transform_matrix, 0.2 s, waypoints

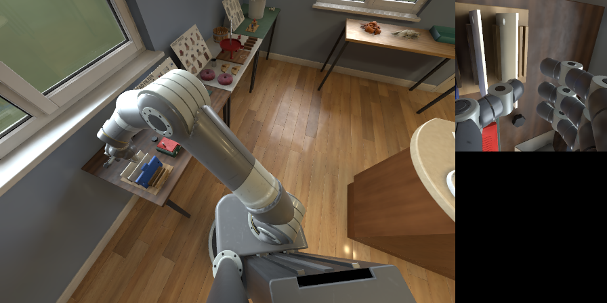R 429 630 932, 21 43 -88, 39 79 48, 16, tips 0 -21 176, 30 19 178, 0 18 178, -30 19 178. Base. Camera 7 151 1604, 51 -5 -86, -9 -100 0
matrix: -0.896 0.391 0.209 0.429 0.443 0.787 0.429 0.630 0.003 0.477 -0.879 0.932; gripper: 0.016; thumb: 0.000 -0.021 0.176; index: 0.030 0.019 0.178; middle: 0.000 0.018 0.178; ring: -0.030 0.019 0.178
base: 0.000 0.000 0.000

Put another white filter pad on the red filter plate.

matrix: -0.896 0.418 0.148 0.408 0.443 0.848 0.290 0.648 -0.004 0.326 -0.945 0.926; ring: -0.030 0.019 0.177
